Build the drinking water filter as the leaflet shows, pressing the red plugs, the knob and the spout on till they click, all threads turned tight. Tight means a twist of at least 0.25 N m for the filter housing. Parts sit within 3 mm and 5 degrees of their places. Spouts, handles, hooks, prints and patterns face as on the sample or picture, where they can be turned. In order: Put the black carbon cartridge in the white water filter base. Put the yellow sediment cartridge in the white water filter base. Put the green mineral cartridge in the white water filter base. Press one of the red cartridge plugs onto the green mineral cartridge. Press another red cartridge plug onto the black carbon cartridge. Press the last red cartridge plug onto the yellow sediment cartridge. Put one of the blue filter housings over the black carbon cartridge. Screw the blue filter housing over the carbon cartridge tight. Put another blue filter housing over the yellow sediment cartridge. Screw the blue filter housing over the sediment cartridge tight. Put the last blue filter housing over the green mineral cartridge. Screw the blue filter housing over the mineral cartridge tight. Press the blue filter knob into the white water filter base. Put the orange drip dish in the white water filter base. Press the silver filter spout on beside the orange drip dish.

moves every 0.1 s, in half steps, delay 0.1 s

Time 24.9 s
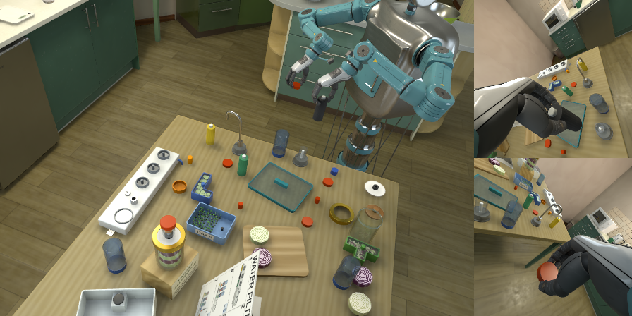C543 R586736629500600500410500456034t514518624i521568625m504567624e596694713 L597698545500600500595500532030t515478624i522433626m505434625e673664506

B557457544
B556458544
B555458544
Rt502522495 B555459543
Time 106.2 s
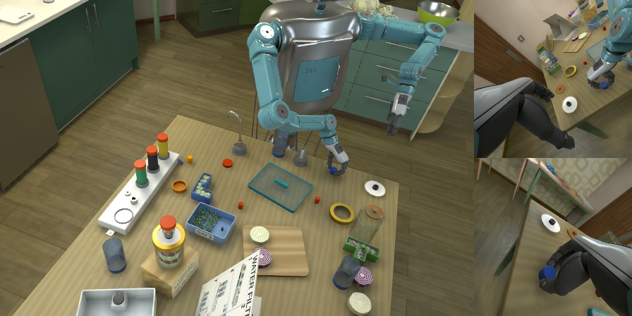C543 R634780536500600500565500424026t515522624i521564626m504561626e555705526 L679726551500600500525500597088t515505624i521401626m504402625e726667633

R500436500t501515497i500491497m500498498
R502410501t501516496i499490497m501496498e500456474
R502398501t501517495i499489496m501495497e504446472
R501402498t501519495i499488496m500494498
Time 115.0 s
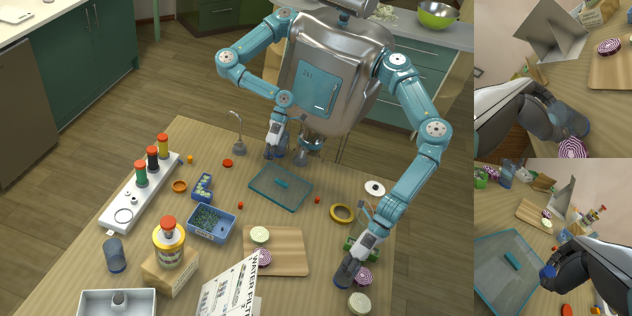C543 R559751523500600500458500409022t515525624i522563625m504562625e510692588 L616756409500600500564500577054t515490625i521421626m504420626e674678477

R500472500 L500472500t502473495i499517497m500508498
R500444500 L499442502t502472495i499519497m500510498
R500418500 L495418509t502473495m500511498
R500404500e487448487 L491406521i500519496
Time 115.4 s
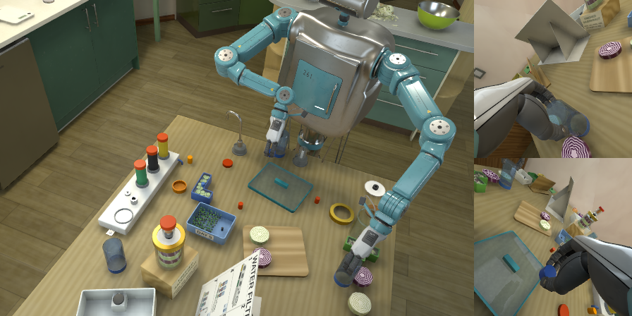C543 R559743523500600500458500409022t515525624i522563625m504562625e509687587 L616748409500600500564500577051t515487624i521421626m504421625e678673477

R500400500e488442486 L486404535500496500500m501510498
R500402500500500500500t502515496i499489496e491444488 L483408545500492500500
R502412501 L478416554500488500500
R500430500 L474422563500486500500
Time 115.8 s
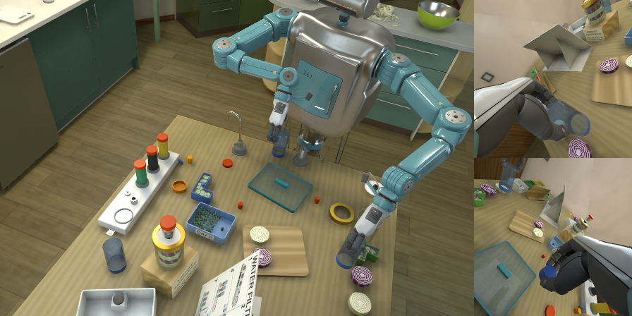C543 R559722523500600500458500409022t515525624i521562625m504562625e507676585 L613728417500600500561500580051t515488625i522422625m504422625e685665479

R500460500 L472428569500484500500
L471432574500484500500
L470436575503486500500
L470438578503486500500
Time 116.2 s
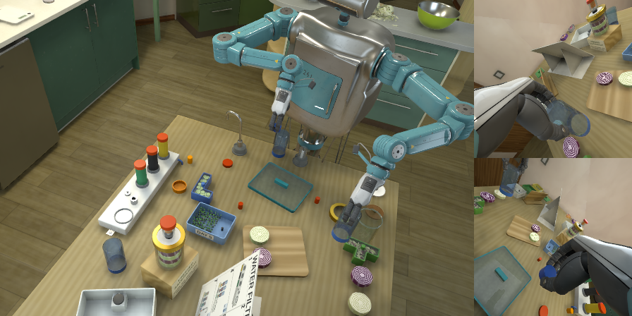C543 R559715523500600500458500409022t516525624i521562625m504562625e507673584 L607713432500600499551501586051t515488625i522422625m504422625e687661480

L470438578500486500500e483472492
L468438577500486500500
L468438577503486500500
L468438577503486500500
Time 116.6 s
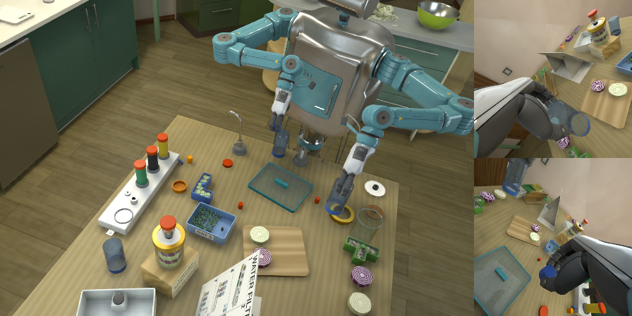C543 R559715523500600500458500409022t516525624i521562625m504562625e507673584 L600700448500600499542501591051t515488625i522422625m504422625e683656478

L473444568501488498500
L479454557501490498500
L487474533
L494490511500498500500
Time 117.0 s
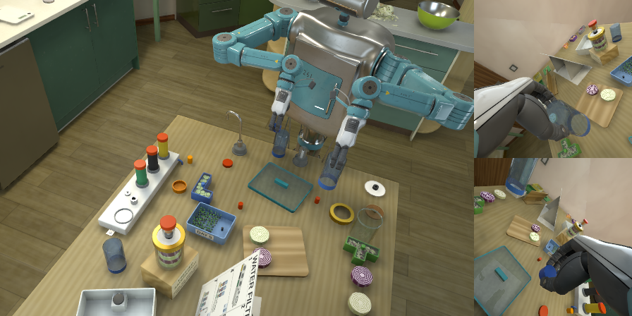C543 R559715523500600500458500409022t516525624i521562625m504562625e507673584 L595689462500600500534500594051t515488625i522422625m504422625e675651477

L500500500
hold
hold
hold
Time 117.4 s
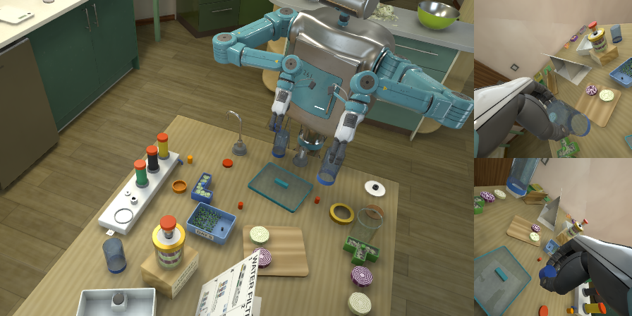C543 R559715523500600500458500409022t516525624i521562625m504562625e507673584 L595689462501600500533500594051t515488625i522422625m504422625e675651477

B500499500
B499495501
B499489503
B498483505
B497477507
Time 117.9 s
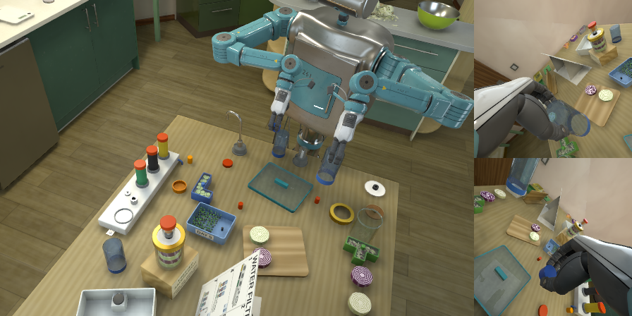C543 R558715525500600500458500409022t516525624i521562625m504562625e504673586 L594689464500600500533500594051t515488625i522422625m504422625e673651480

B496472509
B496467511
Lt503472495i498518497m500509498 B495462513
B495457514
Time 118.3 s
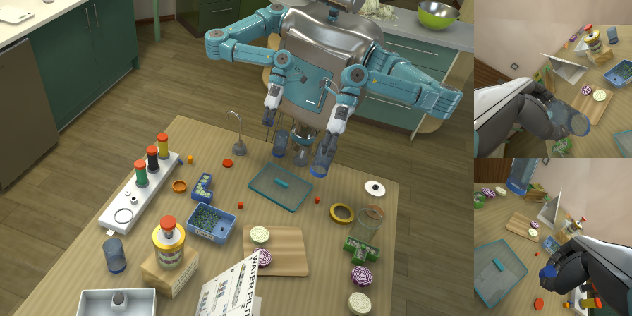C543 R552715532500600500460500408022t516525624i521562625m504562625e498673591 L589689472500600500530500595051t515488625i522422625m504422625e669651489

B494453515
B494449517
B494445518
B493441519
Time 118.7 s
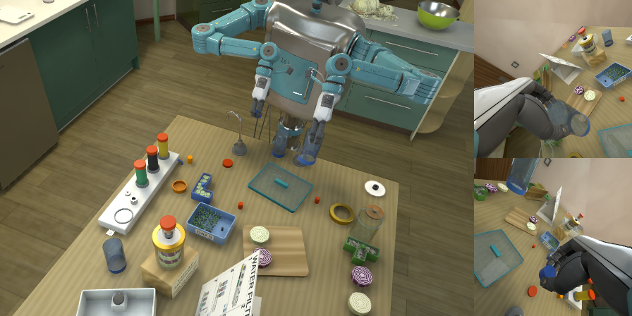C543 R539715546500600500466500406022t516525624i521562625m504562625e480673604 L580689488500600500525500597051t516488625i521421625m504422625e657651513

B492438520
B492436521
B493434522
B493431523
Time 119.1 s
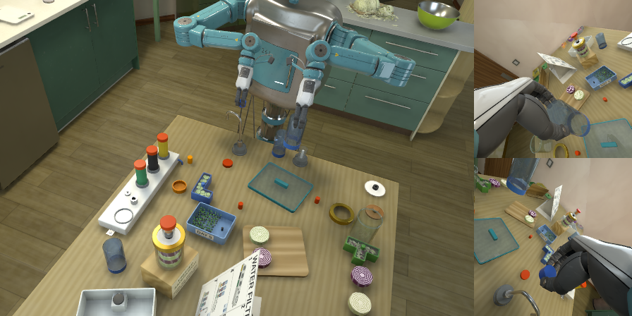C543 R523715562500600500472500404022t516525624i521562625m504562625e460673616 L567689507500600500519500598051t516488625i521421625m504422625e643651537

B492430523
Lt501472494 B492429523
B492429523
R500500500 B492429523
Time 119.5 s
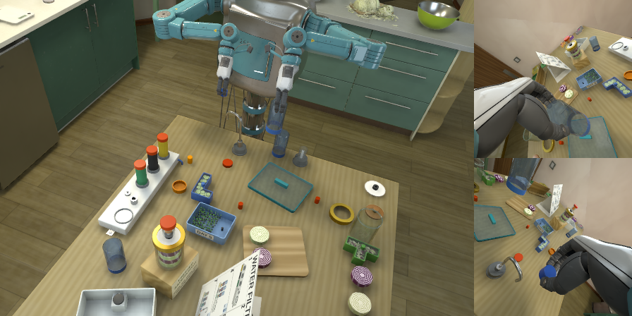C543 R504715578500600500479500402022t516525624i521562625m504562625e437673627 L552689527501600500512500599051t516488625i521421625m504422625e625651562

B492429523
B492430523
B492432522
B492434522
